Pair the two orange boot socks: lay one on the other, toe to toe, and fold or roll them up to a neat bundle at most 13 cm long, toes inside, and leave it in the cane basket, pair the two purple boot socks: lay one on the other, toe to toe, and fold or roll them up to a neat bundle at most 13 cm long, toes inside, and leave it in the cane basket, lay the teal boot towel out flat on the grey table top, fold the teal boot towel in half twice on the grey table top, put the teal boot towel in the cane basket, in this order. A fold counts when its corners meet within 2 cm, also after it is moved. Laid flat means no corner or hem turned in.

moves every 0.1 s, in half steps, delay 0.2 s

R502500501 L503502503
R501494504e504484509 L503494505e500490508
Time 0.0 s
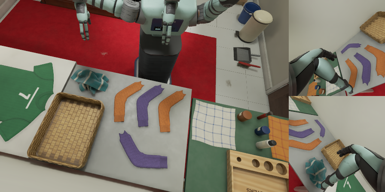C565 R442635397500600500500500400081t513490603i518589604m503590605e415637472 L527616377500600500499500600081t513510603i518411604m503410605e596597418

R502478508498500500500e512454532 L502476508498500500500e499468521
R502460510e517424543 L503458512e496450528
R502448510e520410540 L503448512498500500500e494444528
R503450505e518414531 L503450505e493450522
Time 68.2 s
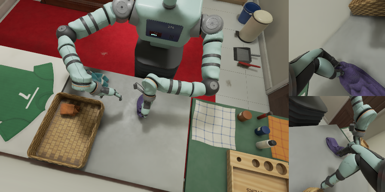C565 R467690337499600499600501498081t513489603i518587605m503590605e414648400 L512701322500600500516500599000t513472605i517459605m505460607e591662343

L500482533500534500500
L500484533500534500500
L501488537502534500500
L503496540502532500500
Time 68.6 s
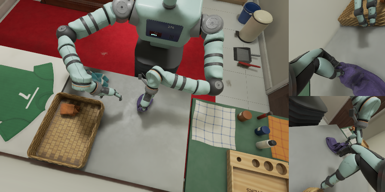C565 R467690336499600499600501498081t513489603i518587605m503590605e414648400 L512696329500600499540501592000t513472605i517459605m505460607e596661342

L509512545500526500500
L514530550500520500500
L517540547
L518544539502504501500
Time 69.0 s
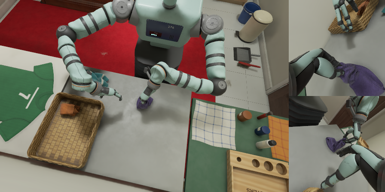C565 R467690336499600499600501498081t513489603i518587605m503590605e414648400 L513698340501600499561500579000t513472605i517459605m505460607e600664344

L514538532
L509528522500500500500t502479492i499514494m499509495
L505516511t501488495i500504498m499500497
Lt499506499i501485501m498483500
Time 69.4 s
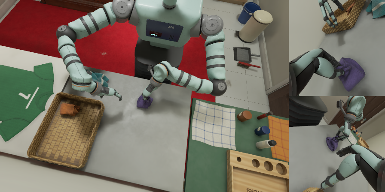C565 R467690336499600499600501498081t513489603i518587605m503590605e414648400 L516705346500600500562500578000t513472605i517459605m505460607e603670346

L500502498t499518499i500475501m499471500
L499502496t499522500i500473500m499476500
Lt500516500i500480499
L500500498i500491499m499493499
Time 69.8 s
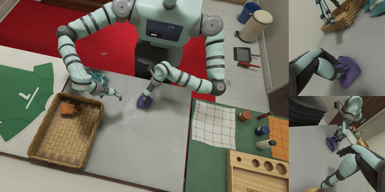C565 R467690336499600499600501498081t513489603i518587605m503590605e414648400 L516706346500600500562500578027t513481604i518443606m504440607e603670346

L500500498
L500502500
L504508507
L510514518
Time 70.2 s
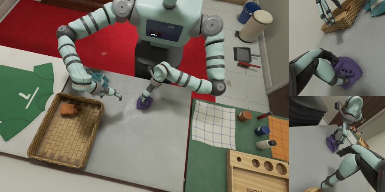C565 R467690336499600499600501498081t513489603i518587605m503590605e414648400 L515706346500600500562500578050t513492604i518430605m504430606e603670346

L521514534
L528512547
L530506555
L529494553e508500500
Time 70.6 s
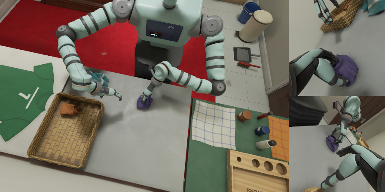C565 R467690336499600499600501498081t513489603i518587605m503590605e414648400 L519709352500600500562500578051t513492604i518429605m504429606e605673348

L523460536e499474486
R505500503 L517430510501498498500
R526504506500508500500 L525430474501494498500
R550508511500516500500 L537444442500490500500
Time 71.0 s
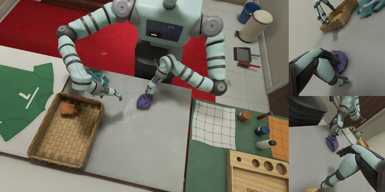C565 R467690337499600499600501498081t513489603i518587605m503590605e414648400 L524700360500600500562500579051t513492604i518429605m503429606e605668346

R576510515500522500500 L548464425500488500500
R597512518502528500500 L552482418500486500500
R604514520500532498500 L554488415500486500500
R604514520500532498500 L553490413498486500500
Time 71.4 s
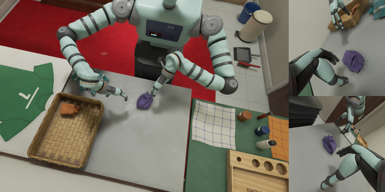C565 R480692339499600500599501484081t513489603i518587605m503590605e415650398 L532692346500600501556499583051t513492604i518429605m504429606e618660346

R604514520500530498500 L551490414498484500500
R599514519500530498500 L552490416498484500500
R582512517500526498500 L552490418500486500500
R561508514500518500500 L551490420500486498500
